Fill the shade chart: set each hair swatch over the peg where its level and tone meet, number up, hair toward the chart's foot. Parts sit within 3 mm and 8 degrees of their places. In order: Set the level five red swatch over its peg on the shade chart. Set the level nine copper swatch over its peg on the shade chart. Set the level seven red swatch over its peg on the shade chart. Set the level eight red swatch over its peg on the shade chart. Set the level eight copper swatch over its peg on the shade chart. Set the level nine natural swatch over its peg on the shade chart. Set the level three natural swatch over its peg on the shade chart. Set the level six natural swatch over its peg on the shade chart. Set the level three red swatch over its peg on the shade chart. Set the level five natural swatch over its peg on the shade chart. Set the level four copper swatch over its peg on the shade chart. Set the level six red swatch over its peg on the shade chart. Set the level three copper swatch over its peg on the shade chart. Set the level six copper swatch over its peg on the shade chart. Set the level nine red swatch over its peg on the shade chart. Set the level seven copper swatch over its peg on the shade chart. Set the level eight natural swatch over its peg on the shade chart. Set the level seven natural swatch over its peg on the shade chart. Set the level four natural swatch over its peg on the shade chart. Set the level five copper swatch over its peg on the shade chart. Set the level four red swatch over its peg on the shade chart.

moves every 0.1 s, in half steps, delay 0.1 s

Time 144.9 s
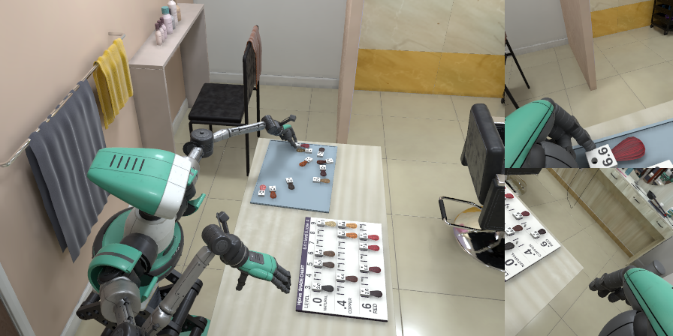C538 R503759457501600501599498510096t515488623i521606624m504606625r487607622l472604602e425767417 L544836729549587493486500401012t515473624i516437626m506456569r490460561l479461554e445790661

hold
Lr500499499
hold
L500498497
L504486483
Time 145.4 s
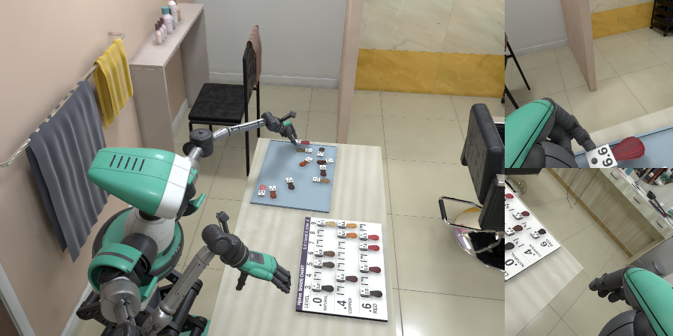C538 R503759457501600501599498510096t515488623i521606624m504606625r487607622l472604602e425767417 L544833729549587493486500401012t515474625i516437625m506456566r490459559l479459553e445789661

L510472465
L516464442
L522464424t501492498
L525474411t502491498i501507498m500499500r499499499
